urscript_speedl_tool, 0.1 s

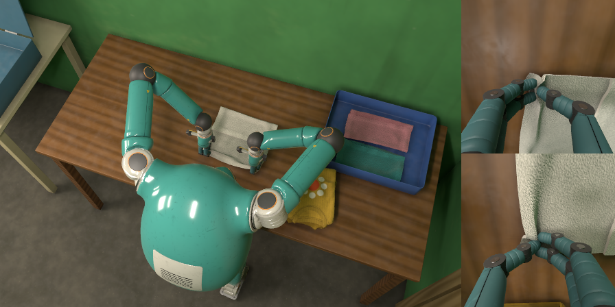R 46 1758 832, 0 100 1, 34 -1 94, 0, tips 0 -5 142, 12 8 145, -12 1 142. L -161 1757 921, 0 100 0, 34 0 94, 0, tips 0 7 141, 12 -9 145, -12 -9 145. Base. Camera 1775, -3 89 46, 100 3 0

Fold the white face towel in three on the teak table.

speedl(in_tool([-0.010, -0.003, -0.030, 0.00, 0.00, 0.09]), a=5) # right
rq_move(255) # right
set_thumb([0.000, 0.000, 0.000]) # right
set_index([0.000, 0.000, 0.000]) # right
set_middle([0.000, 0.000, 0.000]) # right
speedl(in_tool([0.006, 0.013, -0.030, 0.00, 0.00, 0.09]), a=5) # left
rq_move(254) # left
set_thumb([0.000, 0.000, 0.000]) # left
set_index([0.000, 0.000, 0.000]) # left
set_middle([0.000, 0.000, 0.000]) # left
set_base([0.000, 0.000, 0.00])
